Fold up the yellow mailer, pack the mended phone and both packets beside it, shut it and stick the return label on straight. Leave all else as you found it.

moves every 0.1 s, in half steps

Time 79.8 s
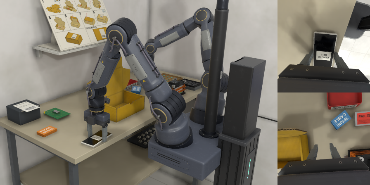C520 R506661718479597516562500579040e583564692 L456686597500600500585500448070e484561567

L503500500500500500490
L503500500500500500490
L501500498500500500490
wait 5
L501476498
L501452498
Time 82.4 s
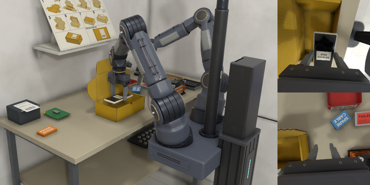C520 R506661718479597516562500579040e583564692 L478661661500600499579500438069e494561594

L526502572
L519508557
L513516532
L506520512
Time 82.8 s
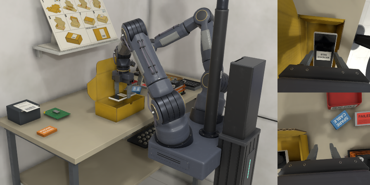C520 R506661718479597516562500579040e583564692 L481664671500600500579500438069e495566604

L500512500
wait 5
L501498496
hold
hold
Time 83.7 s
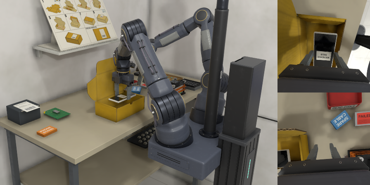C520 R506661718479597516562500579040e583564692 L481665671500600500579500438069e495567605

L500496497
hold
L500500497
L503514500502498501500
L504530501500496500500
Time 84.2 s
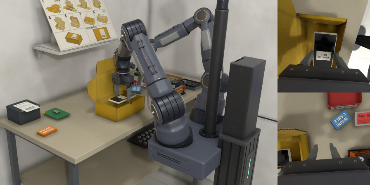C520 R506661718479597516562500579040e583564692 L481667671500600500579500439069e495567605

L504546501500496500500
L501554498
L500554497
L500548497
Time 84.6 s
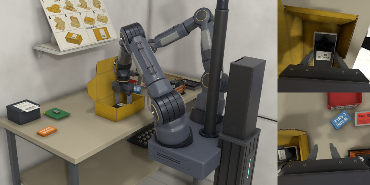C520 R506661718479597516562500579040e583564692 L481679672500600500580500440069e494571610

L501540498
L502530497
L500520497
L500514497500500500510
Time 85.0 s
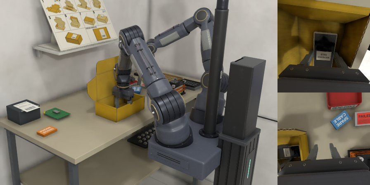C520 R506661718479597516562500579040e583564692 L481685672500600500580500440069e493575613

L501506498500500500507
L501500498
hold
hold
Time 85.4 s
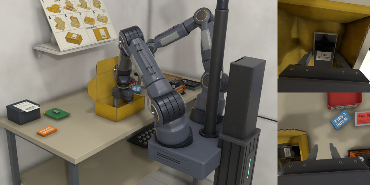C520 R506661718479597516562500579040e583564692 L481686672500600500580500440076e492575614

hold
hold
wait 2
R510498517500490500540e513510512 L500472497
R518498539500480500540e523516522 L500442497
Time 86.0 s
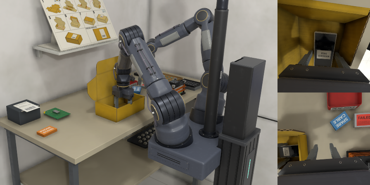C520 R507661721479597515558500582040e584565693 L481682671500600500580500440076e493574613

R517496563500470500540 L500416500
R504496578500462500540 L500410500500500500533
R484498591500456500540 L504420491500504500500
R467498593502454501539 L512444481500506500500e516472469
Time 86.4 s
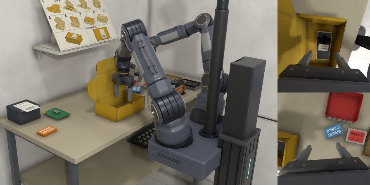C520 R506661738475597508533501595092e587572701 L482665671500600500579501439076e495567605

R461504588502458501500 L512482484
R466512577503464500500 L506512492500502500500
R477530550503474500500 L501518496
R488544523502486501500
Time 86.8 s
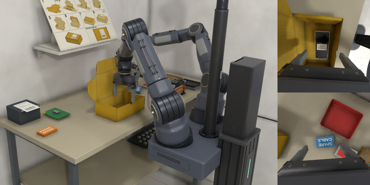C520 R500666752474597502510500600110e580586711 L483666669500600500578501437109e496566604

R496540505
R500528500
R500514497
hold
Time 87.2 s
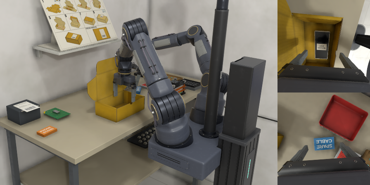C520 R499672753474596502509500600110e579590713 L483666669500600500578501437109e496566604

hold
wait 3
R501496496
R499496494
hold
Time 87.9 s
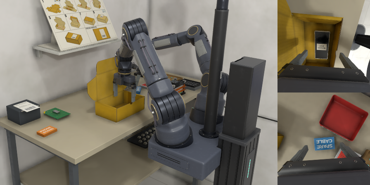C520 R499671753473596503509500600110e579590713 L483666669500600500578501437109e496566604

hold
hold
R501510498500500500494 L500514497
R501524498 L500532497
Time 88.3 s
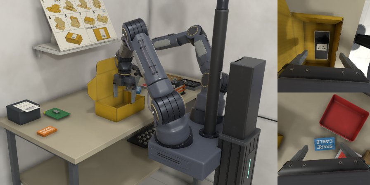C520 R499673753474596503509500600110e579590713 L483668669500600500578500437109e496566604

R501538498 L501550498
R501542498 L501558498
R501538498 L500556497
R501534498 L500548497
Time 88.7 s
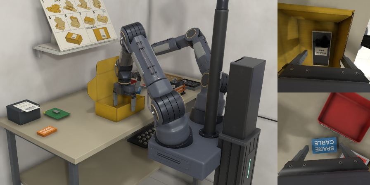C520 R499682753474596502509500600104e578594715 L483680669500600500578500438109e494571609

R501524498 L500538497
R500516497e497516508 L502528497501500498480
R500506497e498512506 L505514494
Re498506503 L508502493
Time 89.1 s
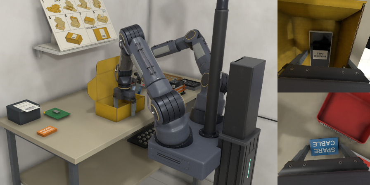C520 R499685753474596502509500600104e577596716 L484685669500600500578500438106e493573612

hold
hold
hold
L501498496500500500493
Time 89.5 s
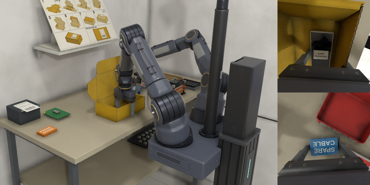C520 R499685753474596502509500600104e577596716 L484685669500600501578500438084e493573612

hold
hold
L501500498
R500498497501500498480 L501500498500500500513
hold
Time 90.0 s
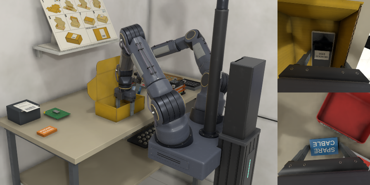C520 R499685753474597503509500600104e577596716 L484685669500600500578500438083e493573612

R500498497500500500500
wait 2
L500498497
hold
R502498497500500500495
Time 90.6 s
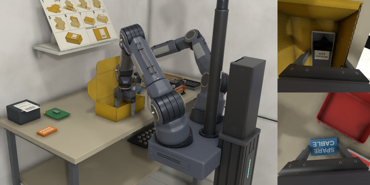C520 R499685753474597503509500600088e577596716 L484685669500600500578500438096e493573612

hold
R500498497
hold
R500486497 L500486497
R501464498 L498464499
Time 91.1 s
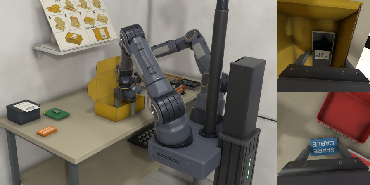C520 R499685753474597502509500600088e577596716 L484684669500600500578500438096e493573611

R500436497 L500438500
R501414496 L501418498
R504406488500502500500 L490412490502490501460
R512410471500508500500 L471422475504470501460
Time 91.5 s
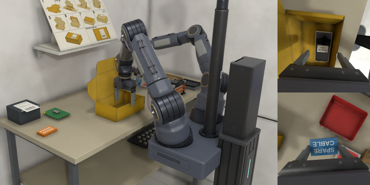C520 R500669752474596503510500600088e579588712 L483669668500600501580501440096e495566604

R523432447500516500500 L450444460510448500460
R535466421500524500500e540438457 L437474447513432500500
R539490402500530500500e538438453 L428494443514424501460
R534498398500530500500 L428500443513424502472
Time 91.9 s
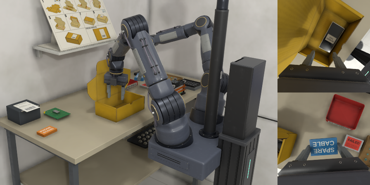C520 R506660737474596507526500597088e587574703 L471662659497600509598504481056e496560592

R517500395498532499500 L425498441513422502500
R493500397498532499500 L428498443514422501500
R466500402500530500500 L429498444514424501500
R446498409500530500500 L433498447513428502500
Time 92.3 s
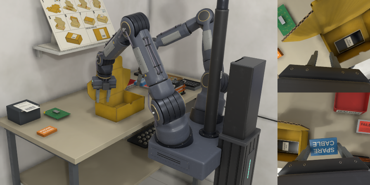C520 R505660716477596513548500588088e585565693 L455662647489598516592504539040e496557585

R434498415500528500500 L439498451510434503500e509494494
R429498421500520500500 L450498460510446503500e510498500
R429500424499512502500 L463498469509460502500
R431498425499508502500 L476498479504472501500
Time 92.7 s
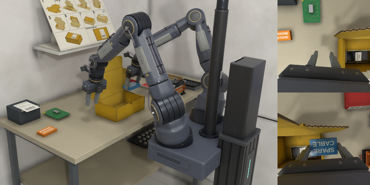C520 R490660699479597516561500579088e571565689 L444662638481597517569500573040e498556584

R437500435 L485498486502482501500
R450506447
R467514465e460516497
R485518484e475516504
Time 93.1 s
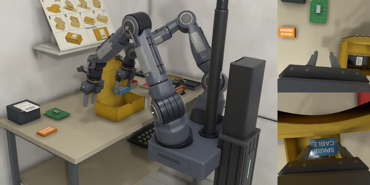C520 R479662687480597516562500578088e559568686 L441662636480597516562500578040e498556584

R496516495e486510505
R501508498
hold
R503500500
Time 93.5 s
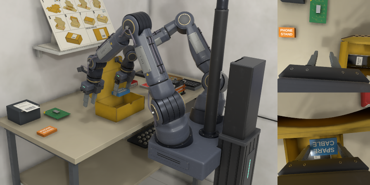C520 R478664687479596516562500578088e558569686 L442662636480597516563500578040e498556584

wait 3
R503500500
L502498501
hold
R503498500
hold
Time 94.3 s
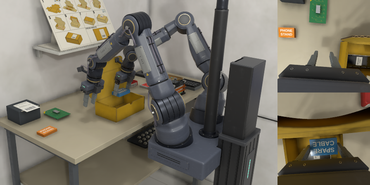C520 R478665687479596516562500578088e558569686 L441662637480597516563500578040e498556584

R502500501
R499512502
R496530505
R496546505
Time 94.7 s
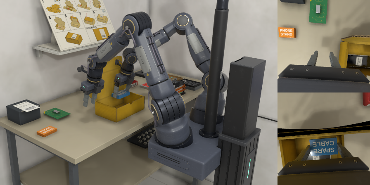C520 R478669688479597516562500578088e556570687 L442662637480597516563500578040e498556584

R496554505
R499554502
R499548502
R499538502
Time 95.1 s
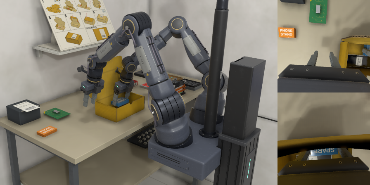C520 R477680688479597516562500578088e551575688 L441662637480597516563500578040e498556584

R499530502
R500520500
R501514498500500500510
R503508500500500500507
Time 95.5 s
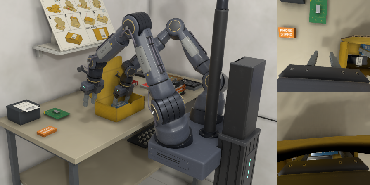C520 R477685689479597516562500578089e548577688 L442662637480597516563500578040e498556584

hold
hold
hold
hold
